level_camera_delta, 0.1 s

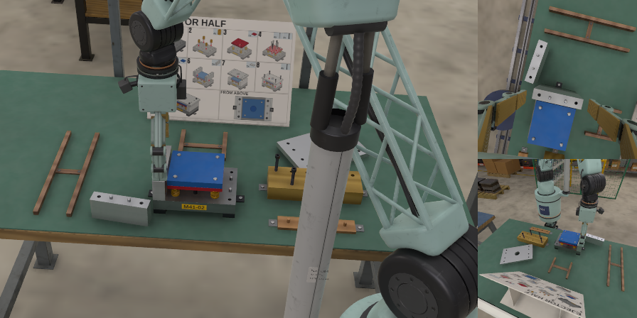R -140 938 1173, 0 100 0, -6 0 100, 156. Base. Camera 1069, 3 63 78, 100 -5 0

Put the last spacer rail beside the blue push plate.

R491491492500482500500 B500500500
